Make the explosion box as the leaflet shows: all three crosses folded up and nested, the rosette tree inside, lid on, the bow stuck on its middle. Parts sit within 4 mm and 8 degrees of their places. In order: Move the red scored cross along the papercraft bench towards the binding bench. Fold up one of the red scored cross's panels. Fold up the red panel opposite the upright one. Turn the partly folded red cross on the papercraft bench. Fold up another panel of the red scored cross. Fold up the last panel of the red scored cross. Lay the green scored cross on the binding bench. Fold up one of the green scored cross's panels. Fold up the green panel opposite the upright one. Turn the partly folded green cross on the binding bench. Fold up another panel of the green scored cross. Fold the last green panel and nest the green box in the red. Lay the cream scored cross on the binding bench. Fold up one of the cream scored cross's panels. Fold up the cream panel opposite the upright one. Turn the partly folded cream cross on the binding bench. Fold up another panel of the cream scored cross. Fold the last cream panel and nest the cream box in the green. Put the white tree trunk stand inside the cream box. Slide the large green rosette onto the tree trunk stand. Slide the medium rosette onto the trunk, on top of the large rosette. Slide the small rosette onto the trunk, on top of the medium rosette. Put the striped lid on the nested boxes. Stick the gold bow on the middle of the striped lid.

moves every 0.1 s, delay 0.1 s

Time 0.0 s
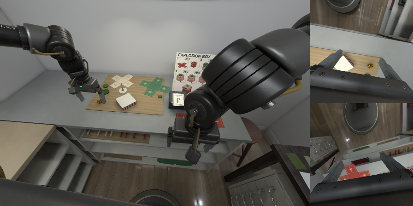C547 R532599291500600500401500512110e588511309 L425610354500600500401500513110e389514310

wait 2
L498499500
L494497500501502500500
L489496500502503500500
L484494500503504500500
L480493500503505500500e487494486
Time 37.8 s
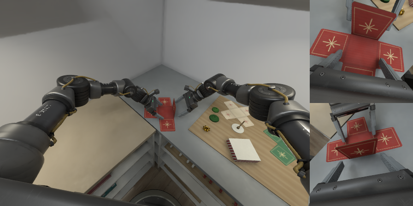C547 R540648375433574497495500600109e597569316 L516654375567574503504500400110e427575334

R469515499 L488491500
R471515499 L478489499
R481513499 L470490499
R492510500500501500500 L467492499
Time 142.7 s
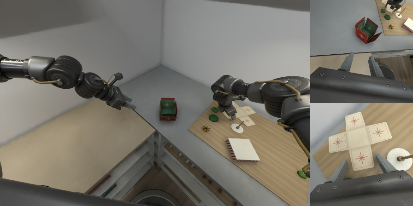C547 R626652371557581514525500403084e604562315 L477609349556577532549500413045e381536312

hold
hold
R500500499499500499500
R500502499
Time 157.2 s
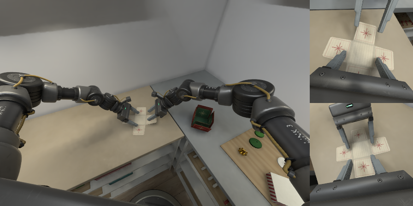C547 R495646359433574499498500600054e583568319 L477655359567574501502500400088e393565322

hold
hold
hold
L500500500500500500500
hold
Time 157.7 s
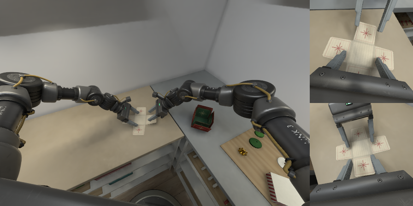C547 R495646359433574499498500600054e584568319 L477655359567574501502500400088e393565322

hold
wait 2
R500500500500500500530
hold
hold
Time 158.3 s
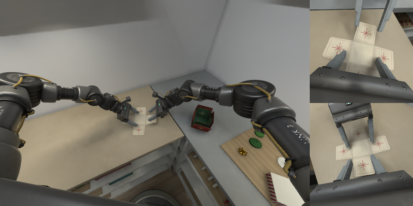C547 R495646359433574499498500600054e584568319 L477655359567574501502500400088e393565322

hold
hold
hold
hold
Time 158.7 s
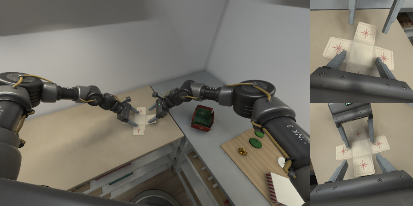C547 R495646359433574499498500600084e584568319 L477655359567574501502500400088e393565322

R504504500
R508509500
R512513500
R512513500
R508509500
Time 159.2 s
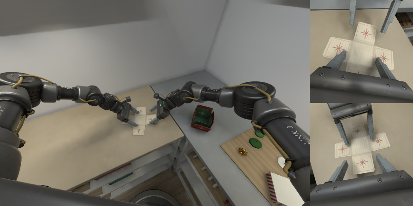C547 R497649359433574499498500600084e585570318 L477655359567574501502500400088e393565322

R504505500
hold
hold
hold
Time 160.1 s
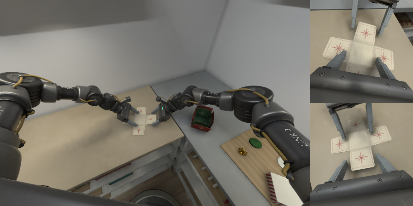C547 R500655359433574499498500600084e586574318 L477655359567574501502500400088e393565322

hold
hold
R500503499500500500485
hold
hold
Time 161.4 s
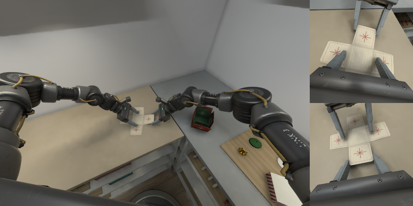C547 R500656359433574499498500600066e585574318 L477655359567574501502500400088e393565322

R500499499
R500494500
R498488500
R496484500
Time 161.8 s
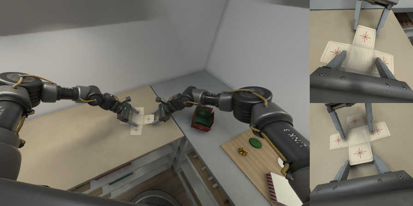C547 R500655359433575499499500600066e586574317 L477655359567574501502500400087e393565322

R493481500
R489480500
R483481500
R481485500 L500503500
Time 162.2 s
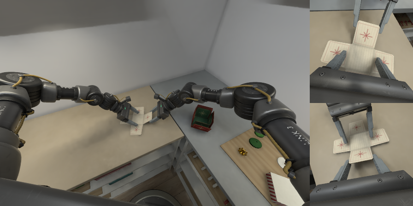C547 R497649359434575499499500600066e585570319 L477654359568574501502500400088e392565322

R493495500500500501490
R509506500500500501520
R514509499
hold
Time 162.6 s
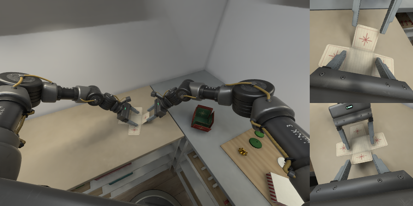C547 R494646359433574499499500600064e584568319 L477655359567574501502500400088e393565322

R502500500
hold
hold
R503502500
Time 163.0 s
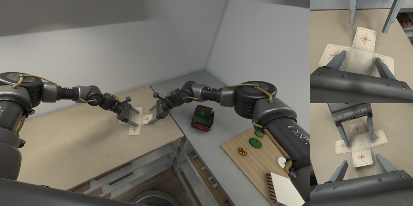C547 R496647359433574499499500600084e585569319 L477655359567574501502500400088e393565322

R516512500
R528522500
R528522500
R519515500
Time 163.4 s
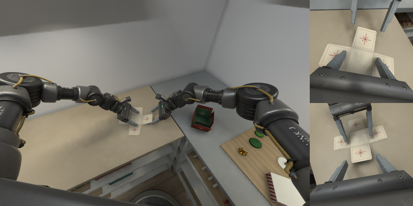C547 R501651359433574499499500600084e588571318 L477655359567574501502500400088e393565322

R508506500
hold
hold
R500500500500500499462
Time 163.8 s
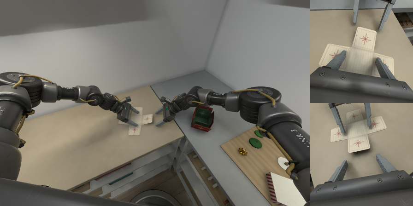C547 R506655359433574499499500600084e591573317 L477655359567574501502500400088e393565322

hold
R500500500500500500500
hold
hold
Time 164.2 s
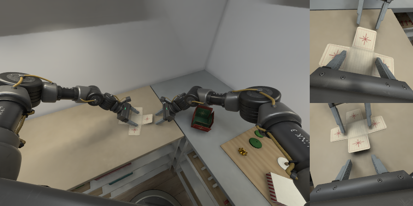C547 R506655359433575499499500600052e591573317 L477655359567574501502500400088e393565322

hold
R499499500
R495492500
R489485500
R482480500
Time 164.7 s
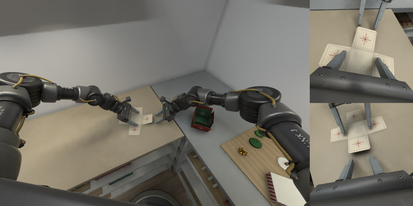C547 R505654359433574499499500600046e591573317 L477655359567574501502500400088e393565322

R478482500
R474488500
R473496500
R473502500
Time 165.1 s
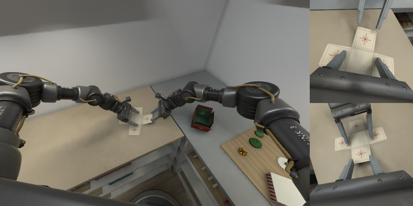C547 R498648359433574499499500600046e586569318 L477655359567574501502500400088e393565322

R475504500
R477506500
R479508500
R483511500
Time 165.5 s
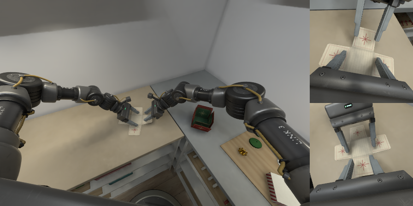C547 R488649358433574499498500600046e577571319 L477655359567574501502500400088e393565322

R488511500
R493512500
R496512500
R499509500
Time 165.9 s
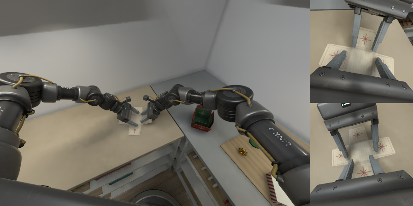C547 R482653358433574499498500600046e571574319 L477655359567574501502500400088e393565322

R500504500
hold
hold
hold
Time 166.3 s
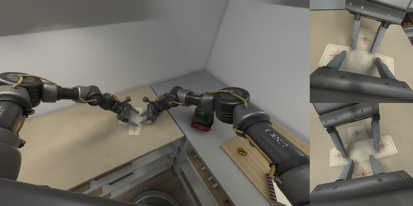C547 R482655358433574499498500600046e570576318 L477655359567574501502500400088e393565322

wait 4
R501499500
R505492500
R511485501
R519484501
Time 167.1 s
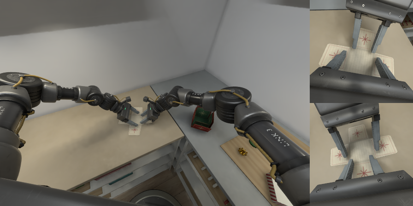C547 R483654358433574499499500600046e571575318 L477655359567574501502500400088e393565322

R525489500
R526496500
R521500500499500500540
R513503499
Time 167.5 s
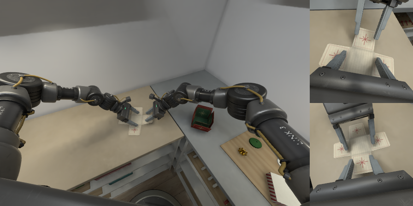C547 R492650359433574500499499600046e580571319 L477655359567574501502500400088e393565322

hold
hold
hold
hold
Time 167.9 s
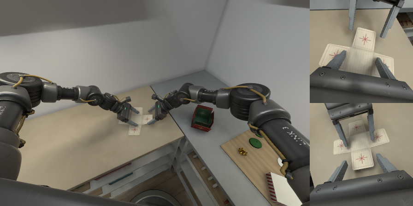C547 R494650359433574499499500600086e582571318 L477655359567574501502500400088e393565322

R497500500 L499500500
R486503500 L497496500
R473507500 L492491500500501501497
R470510500 L483487500
R477511500 L473487500
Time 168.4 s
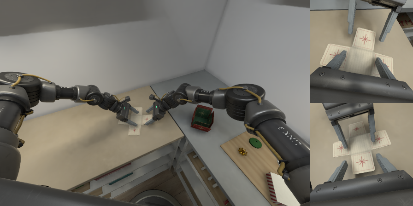C547 R489652358433574499499501600086e577572319 L475654359567574501502500400088e391564322

R488511500 L463494500
R495510499 L462501500
L473504499
L488502500
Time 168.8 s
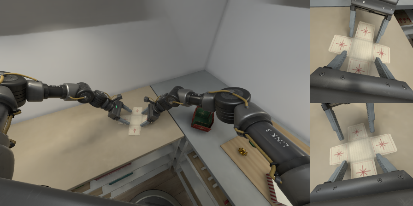C547 R483656359433574499499500600086e571576318 L463651359567575501501500400085e384561317

hold
R501503500
hold
R504501500 L506500500
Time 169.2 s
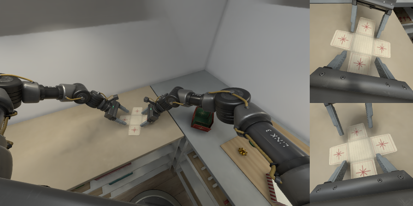C547 R483656359433574499499500600086e571576318 L460651359567575501501500400085e383561316

R509496500 L516500500
R519493500500500500497 L525502500500500500503
R530493500500500500500 L527506499500500500500
R528497499 L522510499
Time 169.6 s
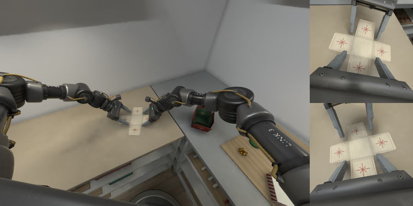C547 R486654358433574499499500600086e575575318 L465652359567575501501500400085e386562317

R516502499 L511511500
R504505499 L502509500
R500508500 L498505500
R499506500
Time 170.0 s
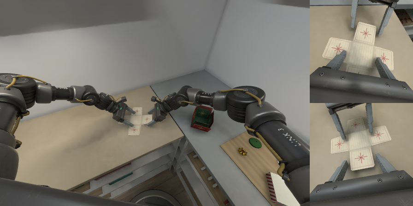C547 R493655359433574499499500600083e580574318 L471655359567574501501500400087e389565320

R500504500
hold
hold
R500503500500500500485
hold
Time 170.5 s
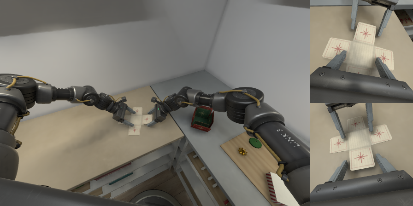C547 R493656359433574499499500600084e580575318 L471655359567574501501500400087e389565320

hold
hold
hold
hold
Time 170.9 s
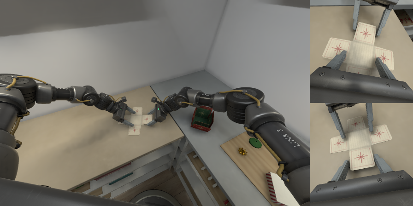C547 R493656359432574500499499600070e580575318 L471655359567574501501500400087e389565320

R499503501499500499496
hold
R500503501500500499490
R500503501500500499490
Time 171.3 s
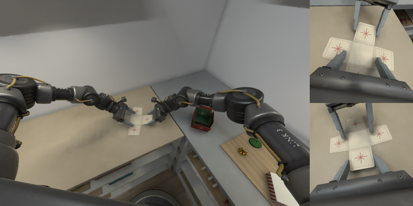C547 R493656359433574499499500600067e580575318 L471655359567574501501500400087e389565320

R500503501500500500490
hold
hold
hold
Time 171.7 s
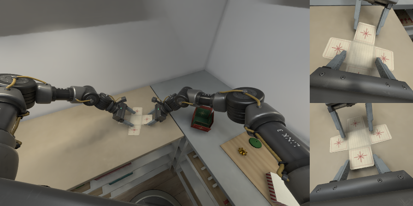C547 R494656359433574499499500600067e581575318 L470655359567574501501500400087e389565320

R498498500
R498494500
R495489500
R492487500
R488487500
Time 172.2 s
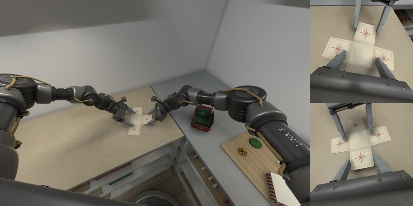C547 R493653359433574499499500600066e581573318 L470655359567574501501500400087e389565320

R485487500
R482489500
R482492500500500501500
R492500500
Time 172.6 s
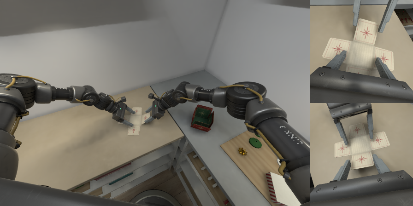C547 R489648359434575499499500600066e579570319 L470655359567575501501500400088e389565320

R503507499499500501518
R507509498499499501500
hold
hold
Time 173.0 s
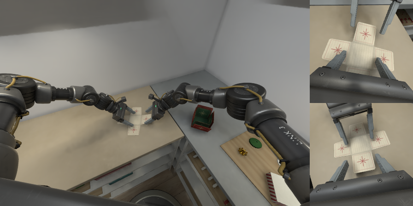C547 R490650358433574499499500600084e579571319 L470655359567574501501500400088e389565320

R503501500
R514507501
R525512500
R523511500
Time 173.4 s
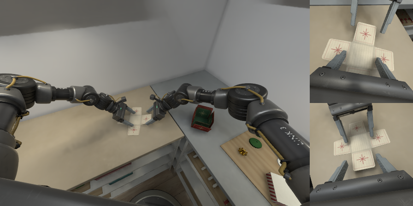C547 R493651358433574499499500600084e581572319 L470655359567574501501500400088e389565320

R511505500
hold
hold
hold
